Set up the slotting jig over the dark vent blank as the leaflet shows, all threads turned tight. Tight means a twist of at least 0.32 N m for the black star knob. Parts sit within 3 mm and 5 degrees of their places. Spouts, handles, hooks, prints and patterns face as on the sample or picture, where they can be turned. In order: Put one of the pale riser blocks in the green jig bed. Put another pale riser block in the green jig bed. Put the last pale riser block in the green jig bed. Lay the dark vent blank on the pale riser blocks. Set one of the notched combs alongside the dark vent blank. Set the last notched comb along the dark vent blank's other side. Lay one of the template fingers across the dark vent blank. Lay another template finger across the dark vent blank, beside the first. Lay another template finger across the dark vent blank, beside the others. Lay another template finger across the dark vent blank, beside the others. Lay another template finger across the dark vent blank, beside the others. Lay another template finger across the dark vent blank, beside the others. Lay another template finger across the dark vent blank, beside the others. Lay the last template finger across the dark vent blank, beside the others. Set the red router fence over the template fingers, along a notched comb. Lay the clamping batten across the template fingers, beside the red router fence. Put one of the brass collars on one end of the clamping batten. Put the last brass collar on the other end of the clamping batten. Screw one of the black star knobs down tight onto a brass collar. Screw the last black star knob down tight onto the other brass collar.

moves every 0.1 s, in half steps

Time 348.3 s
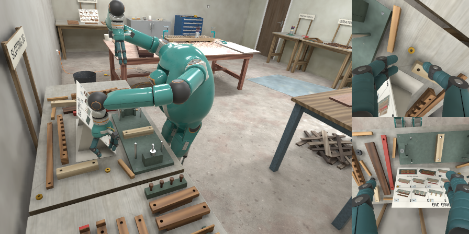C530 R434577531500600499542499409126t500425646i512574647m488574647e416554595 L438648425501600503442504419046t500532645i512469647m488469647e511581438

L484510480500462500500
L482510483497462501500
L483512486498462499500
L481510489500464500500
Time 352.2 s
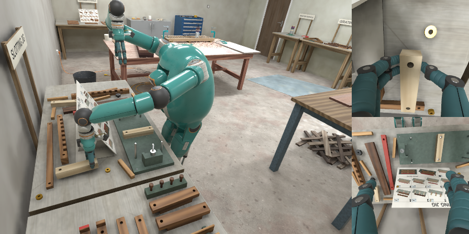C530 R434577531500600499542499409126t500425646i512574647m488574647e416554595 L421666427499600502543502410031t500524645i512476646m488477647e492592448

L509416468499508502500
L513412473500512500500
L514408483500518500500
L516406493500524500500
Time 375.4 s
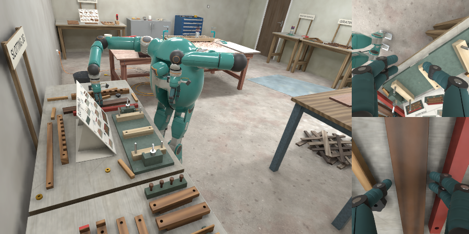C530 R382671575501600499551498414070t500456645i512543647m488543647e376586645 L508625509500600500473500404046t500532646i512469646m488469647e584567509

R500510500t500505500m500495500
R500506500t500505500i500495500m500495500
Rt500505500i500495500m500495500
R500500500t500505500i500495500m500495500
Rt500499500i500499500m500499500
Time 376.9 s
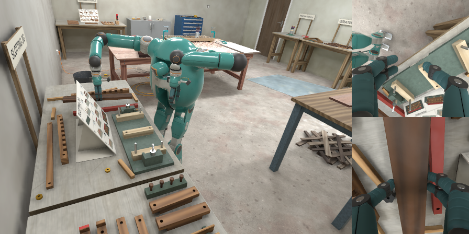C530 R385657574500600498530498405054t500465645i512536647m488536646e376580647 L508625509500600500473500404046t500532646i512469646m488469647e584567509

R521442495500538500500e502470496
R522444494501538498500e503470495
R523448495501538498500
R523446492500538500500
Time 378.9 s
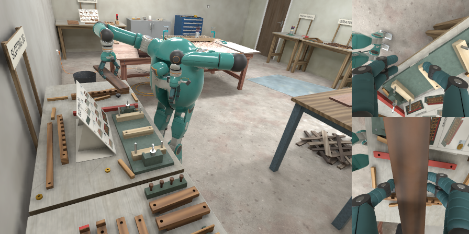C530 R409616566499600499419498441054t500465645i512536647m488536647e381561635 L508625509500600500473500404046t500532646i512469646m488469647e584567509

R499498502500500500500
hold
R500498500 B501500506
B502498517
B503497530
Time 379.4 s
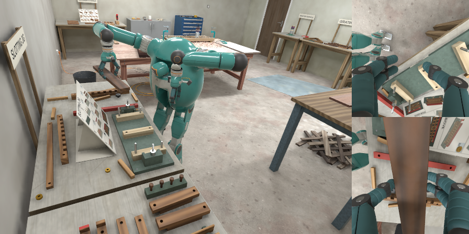C530 R410616564499600499420498440054t500465645i512536647m488536647e380561632 L510625509500600500475500403046t500532646i512469646m488469647e586567510

B504496542
B505495552
B505494561
B506494568
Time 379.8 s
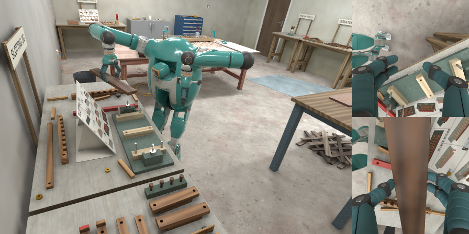C530 R416616549499600499430498428054t500465645i512536647m488536646e377561613 L524625510500600500490500400046t500532646i512469646m488469647e599567522

B507494573
B508493576
B508493577
B507493576
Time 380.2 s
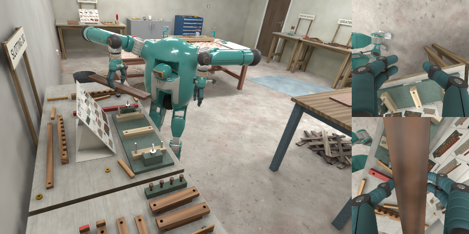C530 R431616528500600499448499414054t500465645i512536647m488536646e378561582 L545625515499600500513500401046t500532646i512469646m488469647e615567544

B507493573
B506494568
B506495560
B505495551
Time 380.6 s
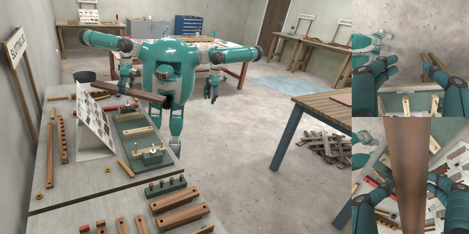C530 R448616514500600498467499406054t500465645i512536647m488536647e385561555 L562625524499600500533500406046t500532646i512469646m488469647e625567567

B504496540
B502497529
B501498517
hold
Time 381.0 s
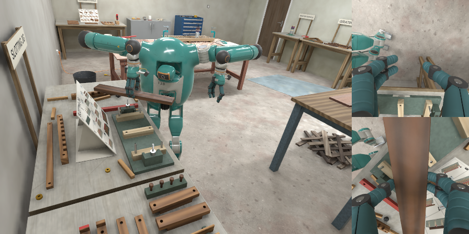C530 R456616508500600498476498403054t500465645i512536647m488536646e390561543 L569625529499600500542500409046t500532646i512469646m488469647e627567577

hold
hold
hold
R504502499500506500500
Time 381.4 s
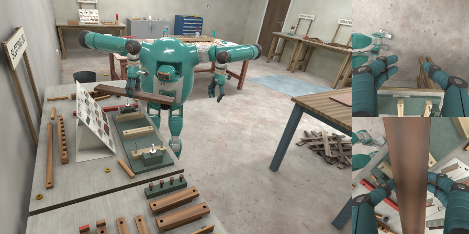C530 R456616508500600498476498403054t500465645i512536647m488536647e390561543 L569625529500600500542500409046t500532646i512469646m488469647e627567577

R505508496500512500500
R510518492500522500500
R514524486500530500500
R514528482500536500500
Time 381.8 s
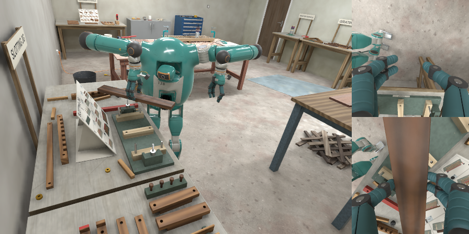C530 R458619507500600498464499407054t500465645i512536647m488536647e392563541 L569625529500600500542500409046t500532646i512469646m488469647e627567577

R514528480500538500500
R514528480500538500500
R511528479498538501500
R509528475498538501500
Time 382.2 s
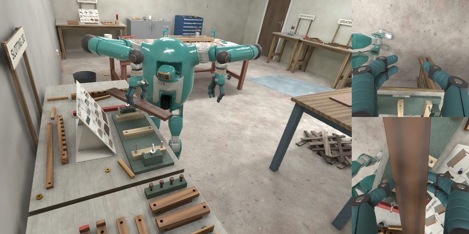C530 R461625502500600499440499420054t500465645i512536647m488536647e396566538 L569625529500600500542500409046t500532646i512469646m488469647e627567577

R509526473500538500500
R508528471500538500500
R506530472500538500500
R505528474498536501500e517508489
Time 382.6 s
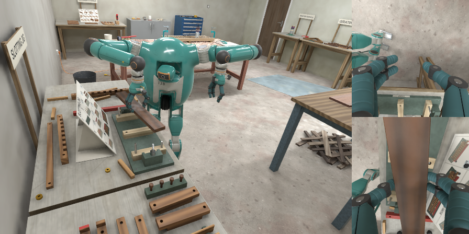C530 R463633495499600499417499444054t500465645i512536647m488536647e400569535 L569625529500600500542500409046t500532646i512469646m488469647e627567577

R504526477498530501500e515506490
R502520484498520501500e510506494
R501514491500510500500
R501502497499504498500
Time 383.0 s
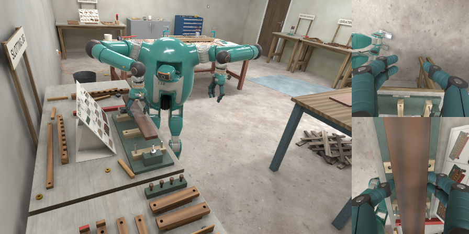C530 R463637492498600499409498458054t500465645i512536647m488536646e402570533 L569625529500600500542500409046t500532646i512469646m488469647e627567577

R500502500
hold
hold
R500506500
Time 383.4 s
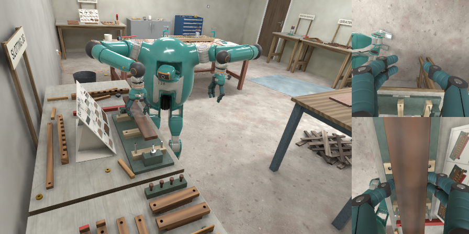C530 R463638492499600499409499459054t500465645i512536647m488536646e402571533 L569625529500600500542500409046t500532646i512469646m488469647e627567577

R503518501
R503534501499500503500
R502544499
R503548501
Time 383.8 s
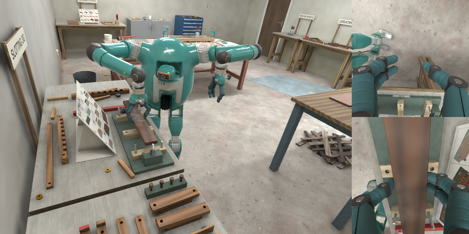C530 R464646491498600498409497459054t500465645i512536647m488536646e403574532 L569625529500600500542500409046t500532646i512469646m488469647e627567577

R503544501
R501536502498500501500
R500526500
R500518500
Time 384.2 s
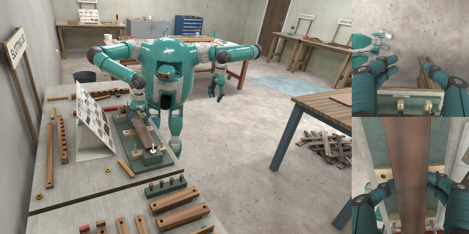C530 R464654492498600497409497459054t500465645i512536647m488536647e403579531 L569625529500600500542500409046t500532646i512469646m488469647e627567577

R502514499
R500512500
R500512500
R500514500
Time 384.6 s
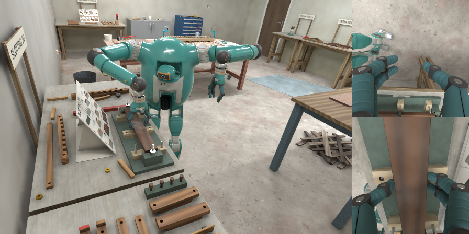C530 R464656491498600497409497459054t500465645i512536647m488536646e404580531 L569625529500600500542500409046t500532646i512469646m488469647e627567577

R500518500
R500514500e503502497
R500508500e504498499
Re502498499
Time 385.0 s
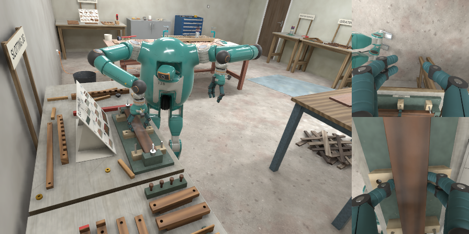C530 R464660491498600497409497459054t500465645i512536647m488536647e404582531 L569625529500600500542500409046t500532646i512469646m488469647e627567577

R500498500
hold
Rt500534489
R500500500t500526493i500477495m500477495
R500502500t500509499i500492499m500492499
Rt500499500i500501500m500501500
Rt500498500i500502500m500502500
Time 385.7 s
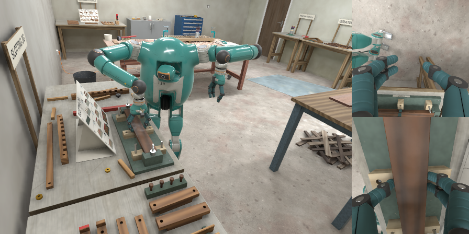C530 R464660491498600497409497459057t500463645i512537647m488537647e404582531 L569625529500600500542500409046t500532646i512469646m488469647e627567577

R501500502t500497500i500503500m500503500
R501496502t500496500i500504500m500504500
R498486501i500503500m500503500
R487466501t500498500i500501500m500501500
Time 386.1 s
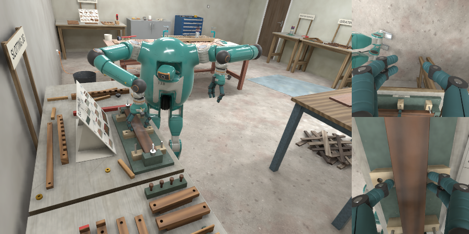C530 R464659492498600497409497459063t500460645i512540647m488540647e404581531 L569625529500600500542500409046t500532646i512469646m488469647e627567577

R475450503500498500500i500499500m500499500
R457436506
R440428506500498500500
R428424502
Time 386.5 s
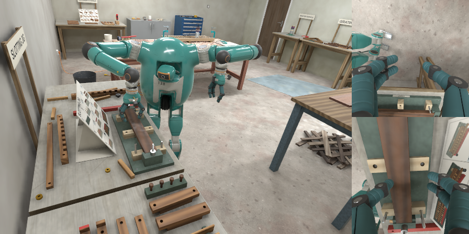C530 R453644493498600497410497457063t500459645i512540647m488540647e396574536 L569625529500600500542500409046t500532646i512469646m488469647e627567577

R423424500503498501500
R422424498e457460543
R421426495e461462543
R421426490
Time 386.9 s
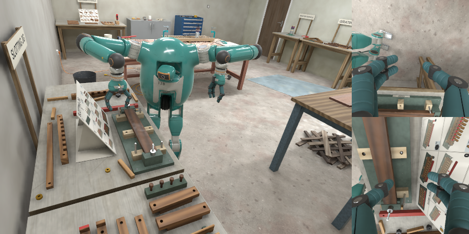C530 R436627492498600498410497456063t500459645i512540647m488540647e386566545 L569625529500600500542500409046t500532646i512469646m488469647e627567577

R420426486
R419430485
R419432485
R415436482
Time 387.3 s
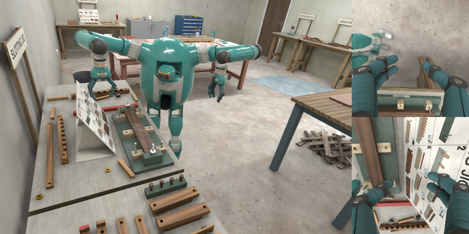C530 R418612489498600498410497456063t500459645i512540647m488540647e381562553 L569625529500600500542500409046t500532646i512469646m488469647e627567577

R413440480
R410446479
R407452476
R404468475e503490501
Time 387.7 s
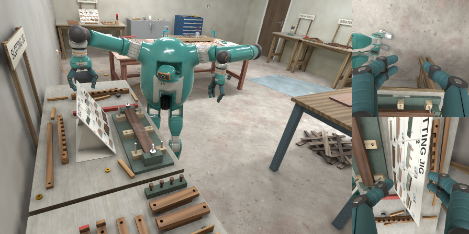C530 R398601484498600498410498456063t500459645i512540647m488540647e379560555 L569625529500600500542500409046t500532646i512469646m488469647e627567577

R402484474
R402508476
R410534479
R423560483500498500500
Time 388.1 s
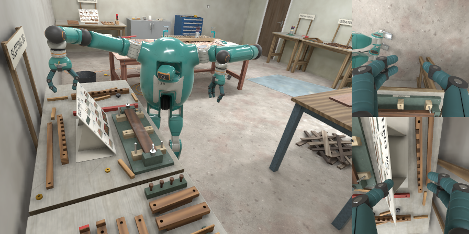C530 R380603480498600498410498456063t500459645i512540647m488540647e380561554 L569625529500600500542500409046t500532646i512469646m488469647e627567577

R437578486500496500500
R451592491
R464600495499498503500
R473604498e490534502
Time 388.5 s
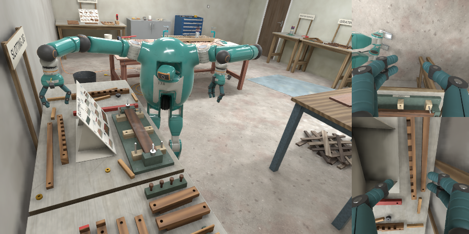C530 R369622478498600498411498455063t500459645i512540647m488540647e378569553 L569625529500600500542500409046t500532646i512469646m488469647e627567577

R482604498e494532500
R487602499
R491594499500498500500
R496574500
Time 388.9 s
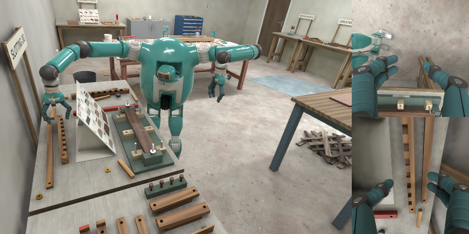C530 R366646477498600499411497454063t500459645i512540647m488540647e377577552 L569625529500600500542500409046t500532646i512469646m488469647e627567577

R497552499
R498538501
R501530502
R500526500
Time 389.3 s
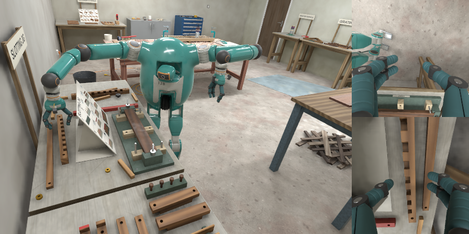C530 R365654477498600498411497454063t500459645i512540647m488540647e377582551 L569625529500600500542500409046t500532646i512469646m488469647e627567577

R500522500
R498516501
R499510498
R500506500
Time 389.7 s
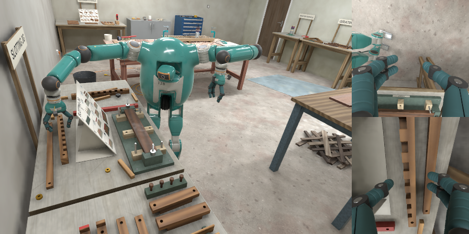C530 R365657477498600498411497454063t500459645i512540647m488540647e378584550 L569625529500600500542500409046t500532646i512469646m488469647e627567577

hold
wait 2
R500502500t500508500i500492500m500492500
R500506500t500503500i500497500m500497500
R500512500t500515498i500489498m500489498
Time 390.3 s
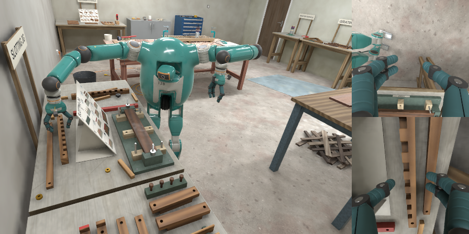C530 R365658477498600498411497454058t500462645i512537647m488537647e378584550 L569625529500600500542500409046t500532646i512469646m488469647e627567577

R500516500t500505500i500495500m500495500
R500522500t500504500i500495500m500495500
R502526499i500500501m500500501
R500530500t500513497i500491498m500491498
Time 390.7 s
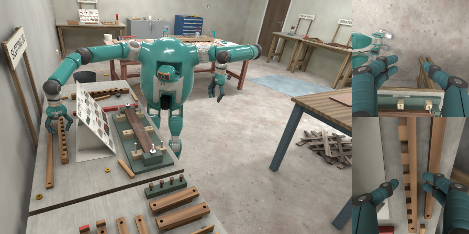C530 R365662477498600498411497454044t500469645i512531647m488531646e378586550 L569625529500600500542500409046t500532646i512469646m488469647e627567577

R500530500t500502501i500497500m500497500
R500524500t500503501i500495500m500495500
R500514500497500499500t500501502i500497501m500497501
R500506500t500504501
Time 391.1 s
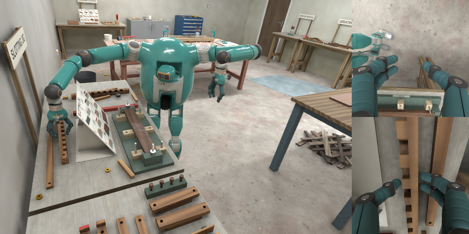C530 R365668477498600498411497454034t500474645i512526646m488526646e379589549 L569625529500600500542500409046t500532646i512469646m488469647e627567577

R500502500500500500500t500505500i500496500m500496500
Rt500505500i500495500m500495500
Rt500501500i500495500
Ri500495500m500495500
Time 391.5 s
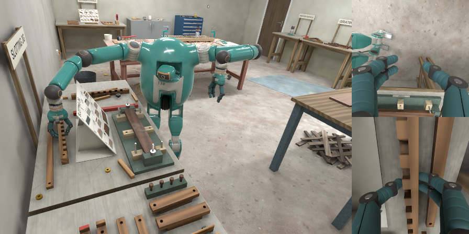C530 R365668477498600498411497454027t500478646i512522647m488522647e379589549 L569625529500600500542500409046t500532646i512469646m488469647e627567577

Rt500509496i500494498m500495498
R500498500t500523491i500486495m500486495
R500484500t500533483i500477490m500477490e500484500
R500464500t500533482i500476489m500476489
R500434500t500532482i500474489m500475489
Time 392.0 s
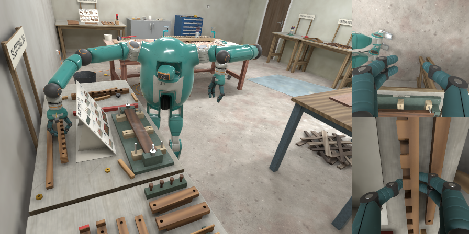C530 R365666477498600498411497454023t500480645i512520646m488520646e378586550 L569625529500600500542500409046t500532646i512469646m488469647e627567577

R501412502t500532483
R501394502500502500500m500474489
R504392505
R506392504500502500500
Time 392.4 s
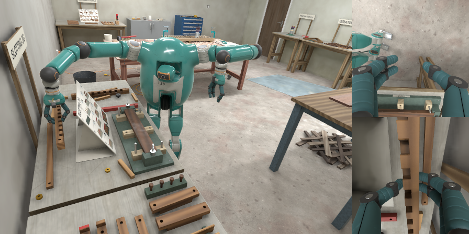C530 R365646478498600497411497454022t500481645i512521646m488520646e376577553 L569625529500600500542500409046t500532646i512469646m488469647e627567577

R507392506500502500500
R509390507500504500500e503454507
R514392509e506452504
R523394510502504499500
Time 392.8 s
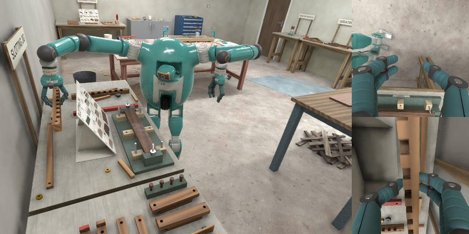C530 R367620480498600497410497456022t500481645i512520646m488520646e376567555 L569625529500600500542500409046t500532646i512469646m488469647e627567577

R532400509502506499500
R545406510500506500500
R560418511500504500500
R576438509500504500500
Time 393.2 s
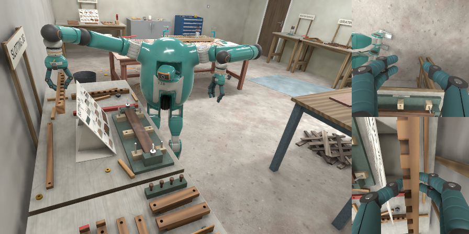C530 R377600482498600498408497460022t500481645i512521646m488520646e378560556 L569625529500600500542500409046t500532646i512469646m488469647e627567577

R591462507500504500500
R599490506e510490492
R602512503500502500500e511494489
R600530502e513500484
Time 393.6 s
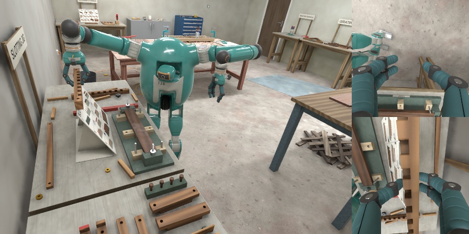C530 R395596483498600498408497462022t500481645i512520646m488520646e380558554 L569625529500600500542500409046t500532646i512469646m488469647e627567577

R599542500e515508479
R594548500501498497500e518510476
R591558501
R587562502499498498500
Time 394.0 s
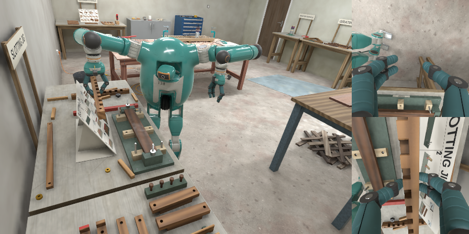C530 R418608483498600498408497461022t500481645i512521646m488520646e384560549 L569625529500600500542500409046t500532646i512469646m488469647e627567577

R584564501
R582568502500498500500
R579570504500496500500t500531484i500474488
R572570504
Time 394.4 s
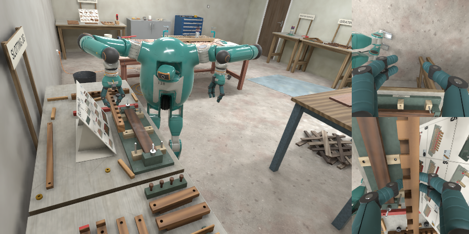C530 R436623484498600498409497460022t500481645i512520646m488520646e390566542 L569625529500600500542500409046t500532646i512469646m488469647e627567577

R563564503e530520471
R549554504500498500500
R536540503
R520524503
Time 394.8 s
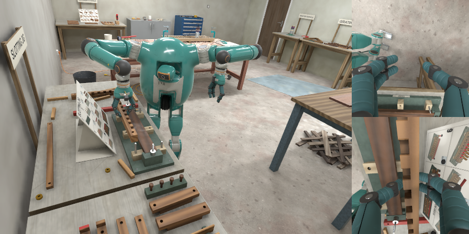C530 R448635484498600498409497459022t500481645i512520646m488520646e395570537 L569625529500600500542500409046t500532646i512469646m488469647e627567577

R510514503
hold
R500500500
hold
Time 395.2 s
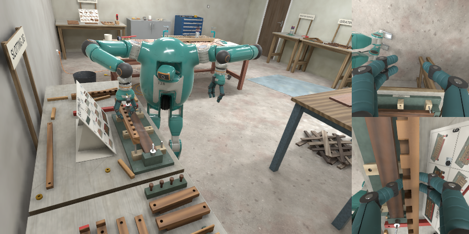C530 R449637485498600498409497458022t500481645i512520646m488520646e396571536 L569625529500600500542500409046t500532646i512469646m488469647e627567577

hold
R500500500
R501504502
R503510501
R503512501499498503500
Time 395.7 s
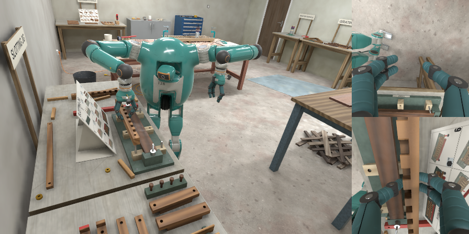C530 R449639485498600497409497458022t500481645i512520646m488520646e396572536 L569625529500600500542500409046t500532646i512469646m488469647e627567577

R503512501
R503512501
R501514502
R500518500
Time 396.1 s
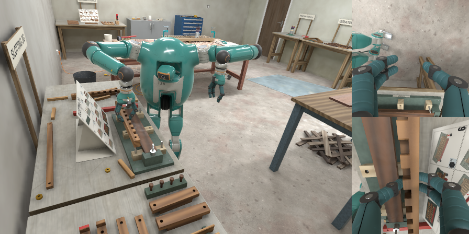C530 R449642485497600497409496458022t500481645i512520646m488520646e396573536 L569625529500600500542500409046t500532646i512469646m488469647e627567577

R500526500
R500532500
R500534500
R500534500
